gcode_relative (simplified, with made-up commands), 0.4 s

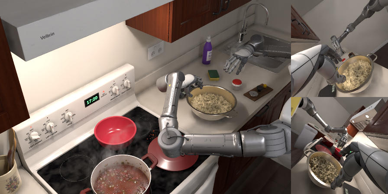R 560 -291 234, 7 49 -87, 13 86 50, 100, tips 9 -7 134, 25 108 136, 6 110 135, -11 110 131. L 606 15 235, -7 -49 -87, 13 86 -50, 50, tips 13 -18 134, 25 -85 135, 7 -85 135, -11 -85 131. Base. Camera -195 1196 1248, 57 -57 -60, -71 -70 -1

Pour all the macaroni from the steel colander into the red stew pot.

T1 G91 G1 X2.2 Y5.9 Z-77.6 A0.1 B-0.2 C-0.7 S71.3
T1 M100 (thumb) 2.4 13.2 -0.3
T1 M100 (index) -0.3 -10.0 -0.7
T1 M100 (middle) -0.1 -14.2 -0.1
T1 M100 (ring) 0.1 -13.5 0.0
T2 G91 G1 X6.2 Y2.4 Z-77.8 A0.0 B0.2 C-0.8 S49.8
T2 M100 (thumb) -1.0 4.7 0.0
T2 M100 (middle) 0.0 1.7 0.0
T2 M100 (ring) 0.0 -0.4 0.0
